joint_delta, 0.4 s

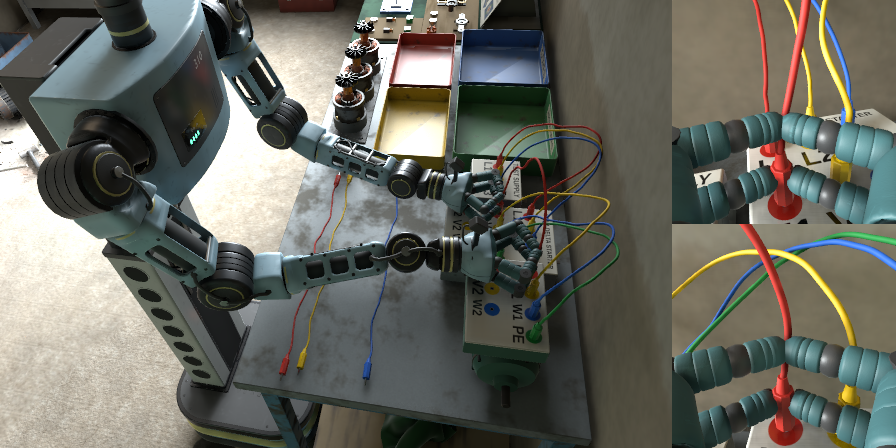R joints 21 -5 -15 76 -56 -13 148, 705 -98 216, 100 10 0, 10 -99 -4, 0, tips 19 -5 108, 19 7 108, -19 10 107, -19 -11 108. L joints 14 0 -14 65 10 10 79, 667 126 105, 98 -20 -1, -20 -98 -8, 0, tips 19 5 108, 19 -6 109, -19 -11 107, -19 10 107. Torso joints 782. Base. Camera 539 -645 894, -20 63 -75, 97 20 -9

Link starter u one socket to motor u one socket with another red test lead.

R501444568449353557577500t500517482i500477472m500478474r500523474 L527500490432503540509500t500483483i500524470m500522475r500478474 B500500500
